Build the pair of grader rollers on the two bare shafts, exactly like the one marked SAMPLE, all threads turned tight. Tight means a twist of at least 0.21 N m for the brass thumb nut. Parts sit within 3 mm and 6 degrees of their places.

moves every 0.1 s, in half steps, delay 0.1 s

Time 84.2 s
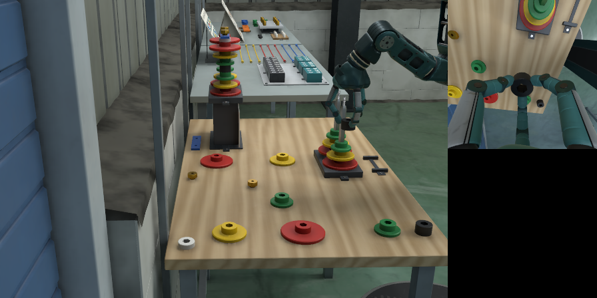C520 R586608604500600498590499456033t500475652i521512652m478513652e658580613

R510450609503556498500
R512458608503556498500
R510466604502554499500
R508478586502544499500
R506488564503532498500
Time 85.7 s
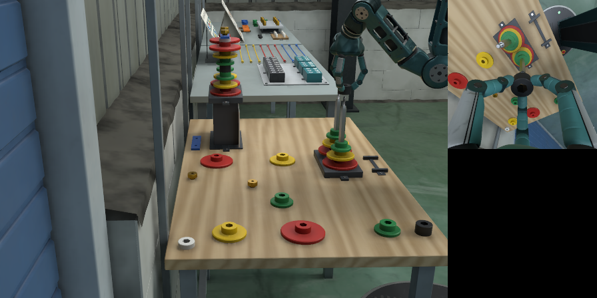C520 R590597638501600499542499409034t500475652i521512652m478513652e647580613

R502518499502514499500
R502528499
R500532500500502500500
R500536500
R501536502
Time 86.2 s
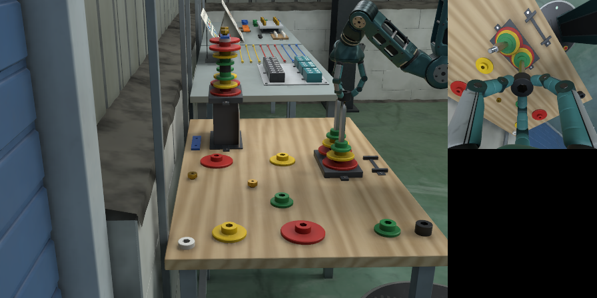C520 R590603637501600499535499406034t500475652i521512652m478513652e651581612

R500536500
R502542499
R500560500
R500576500
R502576499i488494495m511493495
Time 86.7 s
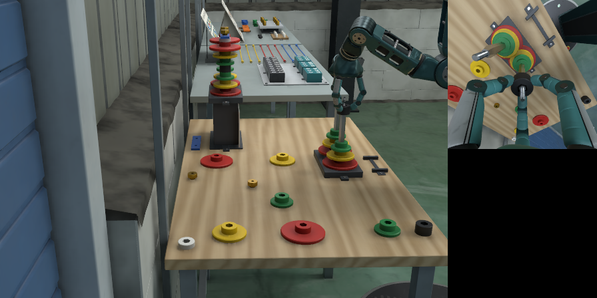C520 R590616637501600499535499406034t500475652i521512652m478513652e658581611

R502564499t500507497i490495496m509495496
R500536500t500502499i497498499m503498499
R500512500t500499500i501500500m499500500
Rt500499500i501501500m499501500
Rt500498500i502501500m498501500
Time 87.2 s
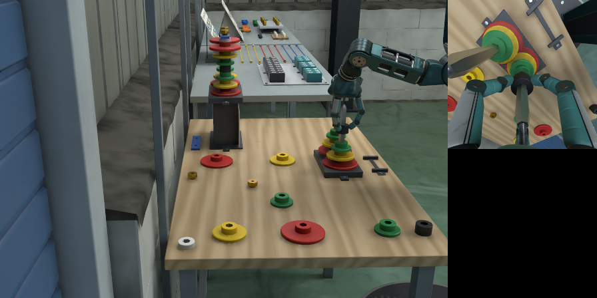C520 R590627637501600499535499406036t500473652i523513653m477513652e660580610

Rt500498500i502501500m498501500
Rt500497500i503502500m497502500
Ri504502500m498501500
Rt500498500
Rm499501500
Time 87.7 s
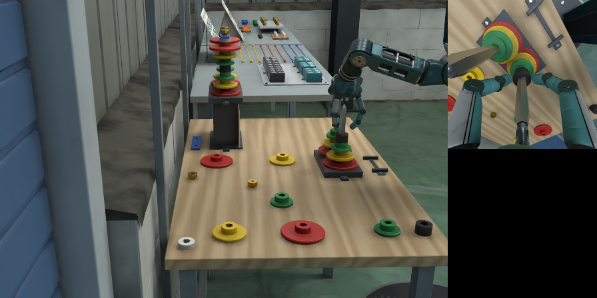C520 R590627637501600499535499406044t500470652i526515653m474515652e660580610

hold
hold
R500468500t500497501i502501500m498501501
R500434500
R498402501t500498500
R497386499
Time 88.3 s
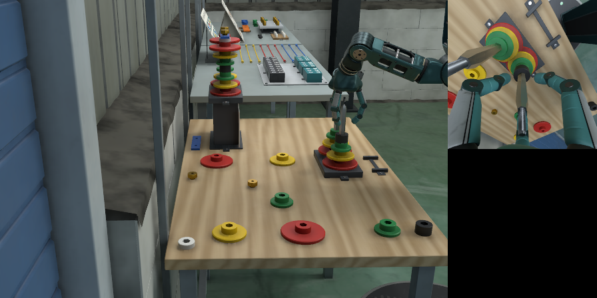C520 R591618637501600499535499406049t500467653i529517653m472516653e657581611

R497394488500496500500
R497416472499488498500
R495446435499470498500
R497472399499454498500
R505500382500446500500
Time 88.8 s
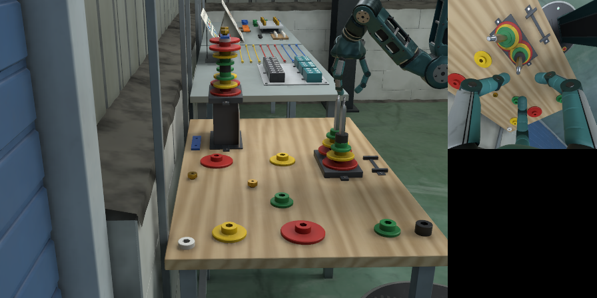C520 R589596628500600500548500412050t500466652i529517653m471516653e649581611

R511518381498444501500
R516534385497442499500
R519544390497440499500
R522550395497440499500
R525554395497442499500
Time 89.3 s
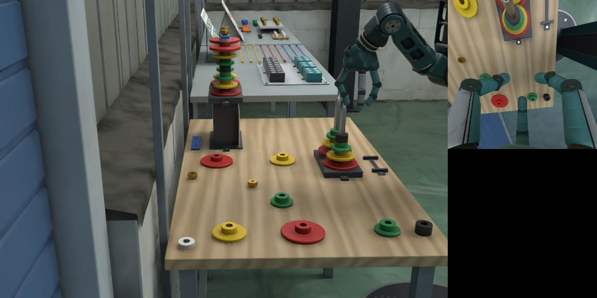C520 R593603598500600501586500448050t500466652i529517653m471517653e658580614

R527558394496442500500
R528562396496442500500
R532564398497442499500
R536564398497442499500
R542566399496440500500
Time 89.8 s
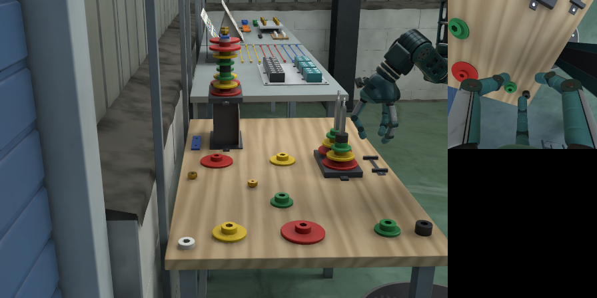C520 R600618571501600501600499499050t500466652i529517653m471517653e658580618

R545568402496440500500
R551570403497442499500
R556572407497444499500
R560578414497444499500
R558584427496446498500
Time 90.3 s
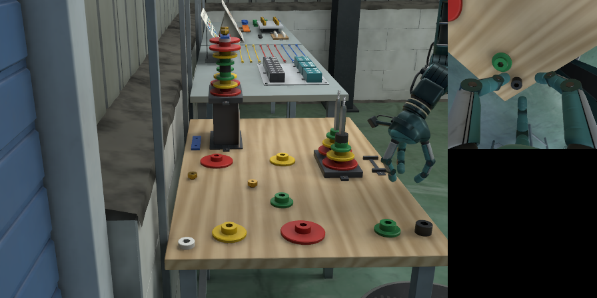C520 R613636546500600501587500549050t500466652i529517653m471517653e654581614

R544578449496458498500
R525562473497474499500
R512536488497488499500
R503514498497496499500
hold
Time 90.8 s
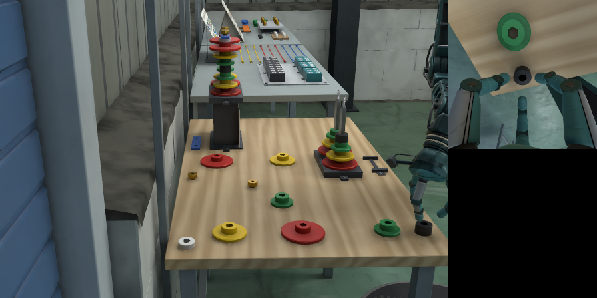C520 R621651536500600500571499571050t500466652i529517653m471517653e652581610

hold
R501510502
R501520502t500502500i498499500m501499500
R500526500t500503499i495497498m505497498
R499528498t500502500i498499500m503498500
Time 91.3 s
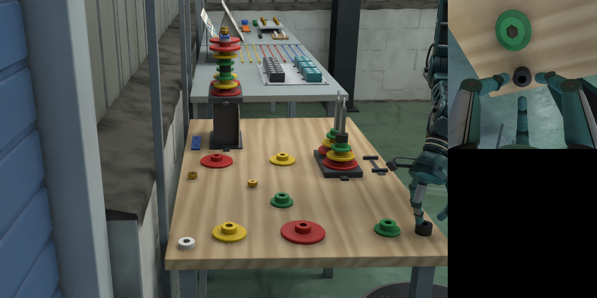C520 R621653537501600500570500571050t500467652i529517653m471516653e652581610

R500526500t500504500i496498500m504497500
R500522500m503498501
R502512499t500504500i496498500m504498500
R500504500t500504500i496498500m505497500
Rt500504500i496498500m505497500
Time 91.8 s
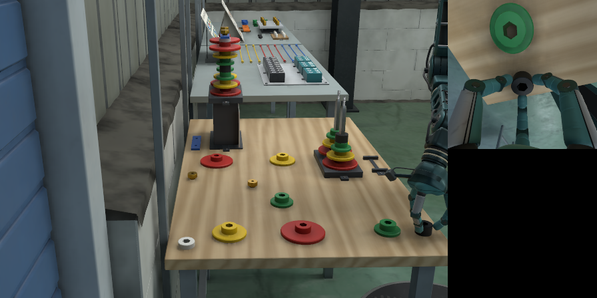C520 R621659536501600500571500571037t500472652i524514652m477513653e652581609

Rt500502500i497498499m503498499
Rt500506497i491495496m509495495
Rt500511495i485491493m515491492
Rt500513494i484491492m517490491
R500496500t500512495m516491492
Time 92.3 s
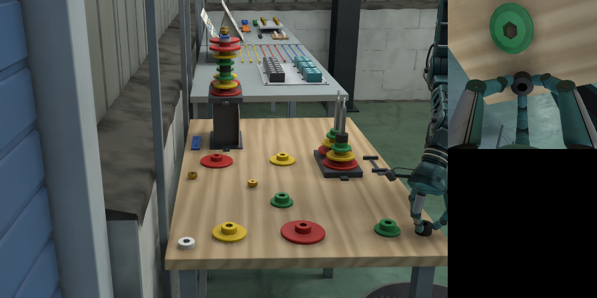C520 R621660536501600500570500571033t500474652i522513652m479512652e652581609

R497472502500504500500
R485446507500508500500
R458428523500522500500
R432424539500536500500
R416430554500544500500
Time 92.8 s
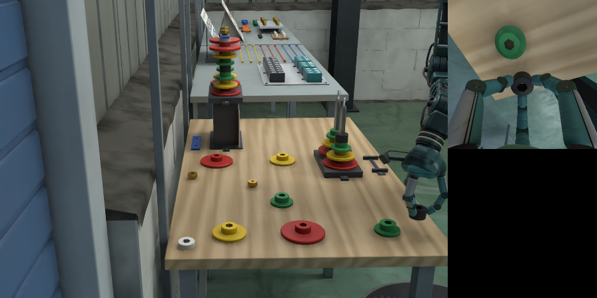C520 R615648540500600499578500562033t500474652i522513652m479512652e653581611

R410440564502548499500
R411448573502550499500
R415452580503552501500
R422452588503552501500
R428452593503552501500
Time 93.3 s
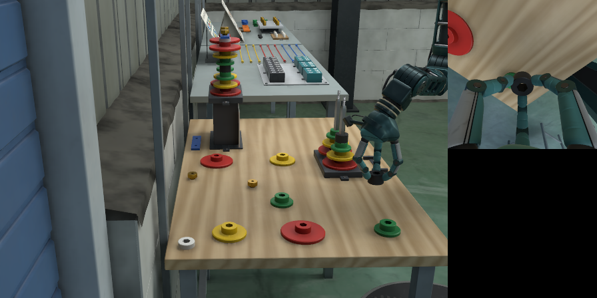C520 R591631561501600499598499518033t500474652i522513652m479512652e653581612

R434452599503552501500
R442452604503552501500
R451454608503552501500
R460454611503552501500
R470452615503552501500
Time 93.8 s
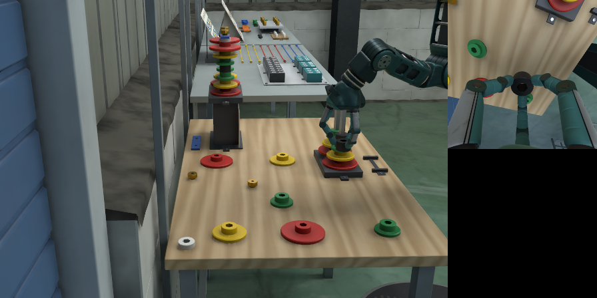C520 R577619588501600499596499471033t500474652i522513652m479512652e650581610

R478452617503552501500
R488454618502552499500
R496454620502552499500
R506456621504554500500
R515458620504554500500
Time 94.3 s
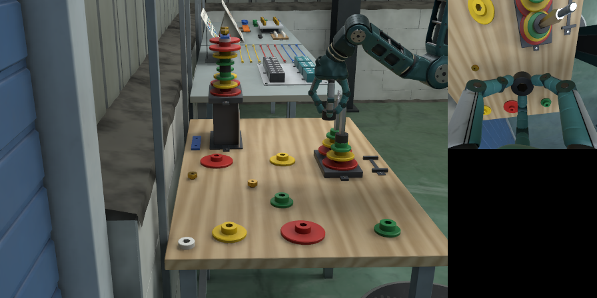C520 R575606620500600499571499430033t500474652i522513652m479512652e645580611

R526460618502554499500
R534464617502554499500
R544468614502554499500
R551472607503552498500
R548482586503544498500
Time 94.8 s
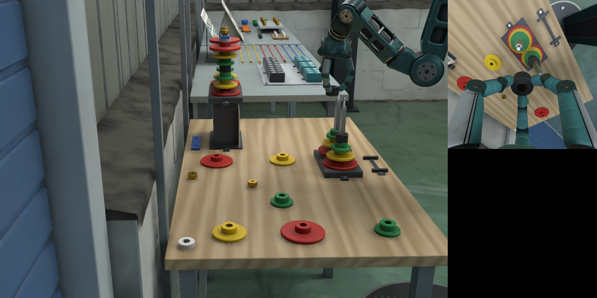C520 R585597649500600498530498405033t500474652i522513652m479512652e640579616

R537492560503532498500
R519496531502516499500
R506498510502506499500
hold
hold
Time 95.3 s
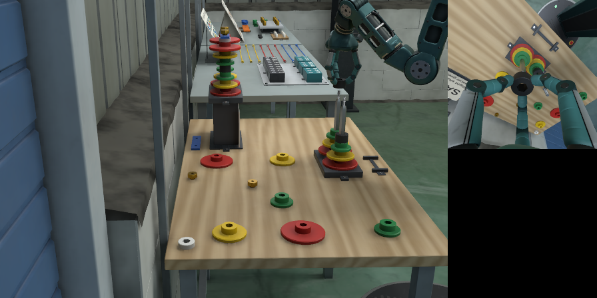C520 R590596657500600499515499401033t500474652i522513652m479512652e639579618

R499514498500498500500
R498528497500496500500
R498536497500496500500
R499536498
R500536500
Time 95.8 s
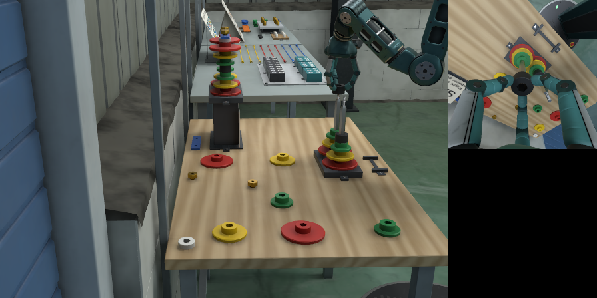C520 R590603657501600499518499402033t500474652i522513652m479512652e643580616

R502536499
R500536500
R500540500
R500558500
R500576500
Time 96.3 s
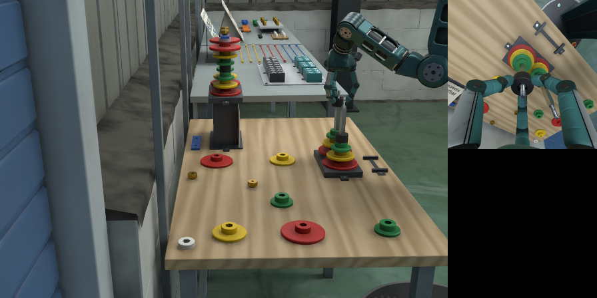C520 R590615657501600499518499402033t500474652i522513652m479512652e648580614

R500576500
R500562500t500509497i488493495m512493495
R502536499t500503499i496497498m504498498
Rt500499500i501500500m499500500
Rt500499500i501501500
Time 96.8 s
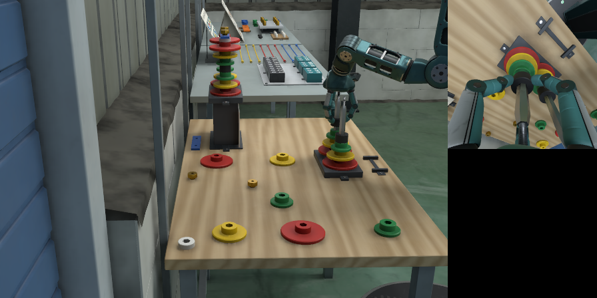C520 R590628657501600499518499402035t500473652i523513652m478512652e652581612

Rt500498500i501501500m499501500
Rt500498500i502501500m498501500
Rt500497500i502501500m497502500
Ri502501500m496502500
Ri502501500
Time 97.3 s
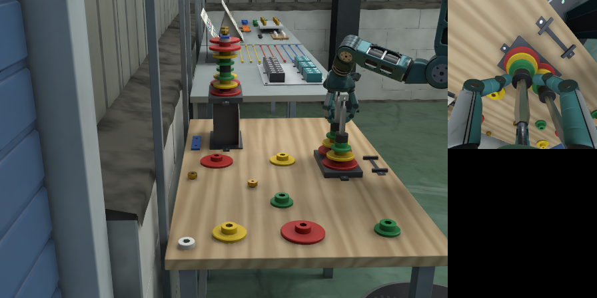C520 R590628657500600499518499402042t500470652i526515652m475514652e652581612

Rm498501500
Rt500499500m498501500
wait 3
R498468501t500498500i502501500m498501500
R498432501
R498398501i502501500
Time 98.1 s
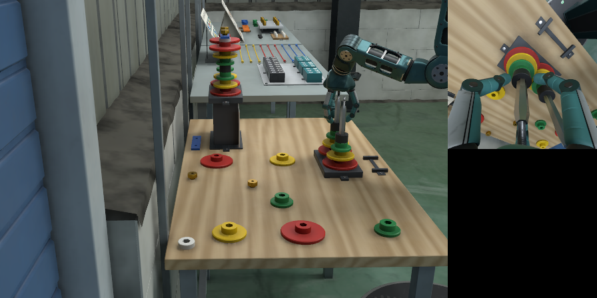C520 R590623657500600500518500402048t500467652i528516652m472516652e650581613

R499384498
R501394486499496498500
R503416467499490498500
R505448429499478498500
R507474393499466498500
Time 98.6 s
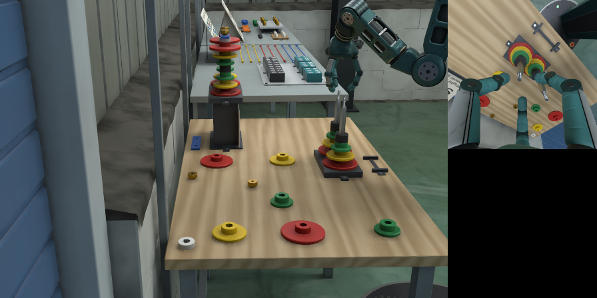C520 R590598652500600500522500403051t500466652i529517652m471517652e643580615

R511502373499456498500
R514524370497450499500
R513538372497448499500
R510546374497446499500
R509554377497444499500
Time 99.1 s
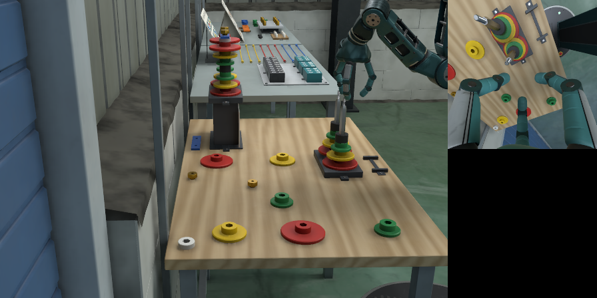C520 R592600623501600501557500418051t500466652i529517652m471517652e655581612

R510558379496444500500
R510560379496444500500
R511562381497446502500
R511564381497450499500
R511566381497452499500
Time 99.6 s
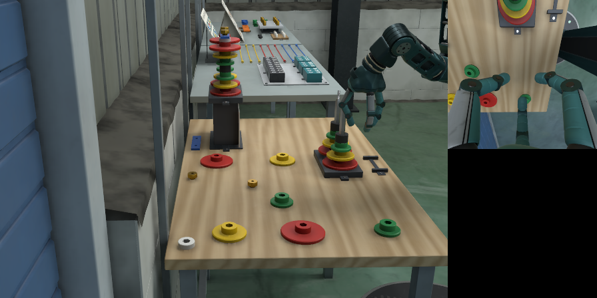C520 R595616588500600501591500459051t500466652i529517652m471517652e660580617

R509564382496456500500
R510564383496460500500
R511566381497464499500
R510568383497468499500
R509576389497472499500
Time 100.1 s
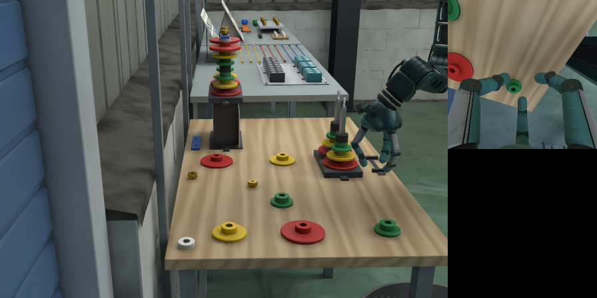C520 R598633557501600501600499495051t500466652i529517652m471517652e651581609

R509580400497478499500
R508574429497486499500
R506562461496492500500
R502538485497496502500
R501514497498498501500
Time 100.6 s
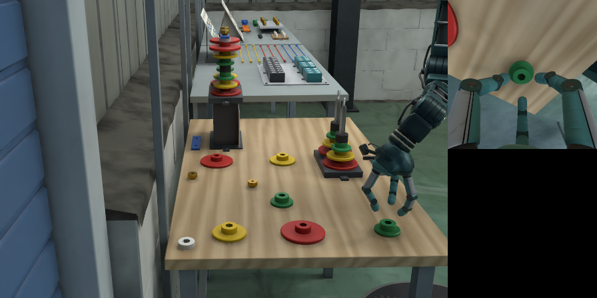C520 R599651538501600500600499510051t500466652i529517652m471517652e646579598

hold
hold
R500510500
R502520499t500502500i498499500m502499500
R502526499i496498499m504497499
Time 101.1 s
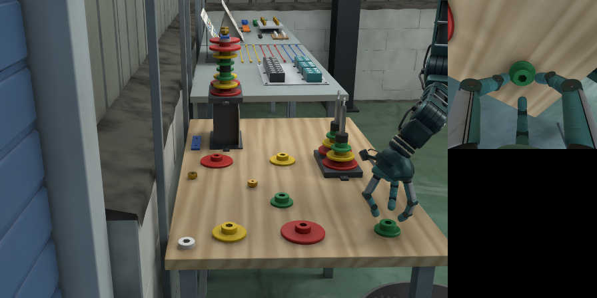C520 R599652538501600499599500510051t500466652i529517652m471517652e646579598

R500526500t500501500i498499500m502499500
R500524500t500504500i496498500m504498500
R500522500m503498500
R500514500t500504500i496498500m504498500
R500504500t500504500i496498500m504498500
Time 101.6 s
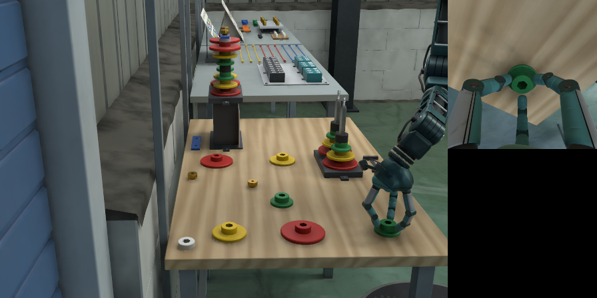C520 R600659538501600500599499510040t500471652i525514652m475514652e645579595

Rt500504500i496498500m504498500
Rt500499500i501500500m504498500
Rt500502499i497498499m502499499
Rt500507497i491495496m508495496
Rt500511497i487492495m511494495
R498494501t500509497i488493495
